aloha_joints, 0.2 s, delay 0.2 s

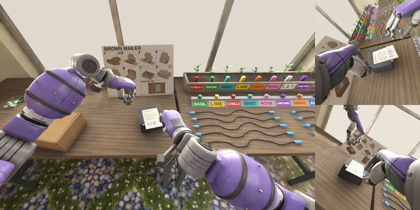R joints 44 34 -54 132 -14 -69 58, 460 -29 121, 46 17 -87, 86 17 49, 23, tips 15 28 124, 21 65 125, 4 66 125, -13 66 121. L joints 75 34 -38 90 70 -79 -24, 561 120 154, 0 0 -100, -51 86 0, 0, tips 14 -38 124, 21 -48 125, 4 -49 125, -12 -51 122. Torso joints 444. Base. Head -1 45. Camera 162 -1 531, 71 -1 -71, -1 -100 0
[1.302, 0.588, -0.669, 1.577, 1.222, -1.373, -0.410, 0.00, 0.014, -0.038, 0.124, 0.021, -0.048, 0.125, 0.004, -0.049, 0.125, -0.012, -0.051, 0.122, 0.770, 0.592, -0.948, 2.308, -0.251, -1.200, 1.021, 0.23, 0.015, 0.028, 0.124, 0.021, 0.065, 0.125, 0.004, 0.066, 0.125, -0.013, 0.066, 0.121, 0.444, 0.000, 0.000, 0.000, -0.010, 0.783]

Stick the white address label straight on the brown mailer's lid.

[1.302, 0.588, -0.669, 1.577, 1.221, -1.374, -0.410, 0.00, 0.015, -0.042, 0.123, 0.021, -0.049, 0.125, 0.004, -0.049, 0.125, -0.012, -0.052, 0.122, 0.545, 0.561, -1.009, 2.185, -0.911, -0.927, 1.307, 0.24, 0.015, 0.028, 0.124, 0.021, 0.065, 0.125, 0.004, 0.066, 0.125, -0.013, 0.066, 0.121, 0.444, 0.000, 0.000, 0.000, -0.010, 0.783]
